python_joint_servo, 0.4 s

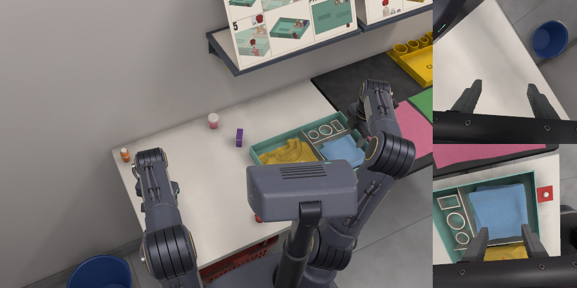R joints 28 7 -11 88 -13 70 -120, 351 -509 132, 6 0 -100, -99 10 -6, 50. L joints -80 18 -71 106 -3 71 -30, 372 165 152, 0 0 -100, 65 76 0, 70. Torso joints 406. Base. Camera -293 269 1274, 57 -24 -79, -42 -91 -2
right.servo_j([0.482, 0.116, -0.193, 1.537, -0.227, 1.230, -2.099])
right.gripper.move(0.050)
left.servo_j([-1.389, 0.310, -1.242, 1.845, -0.057, 1.246, -0.531])
left.gripper.move(0.070)
torso.move(0.406)
base.move(0.000, 0.000, 0.000)

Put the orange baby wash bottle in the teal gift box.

right.servo_j([0.459, 0.125, -0.183, 1.469, -0.212, 1.272, -2.012])
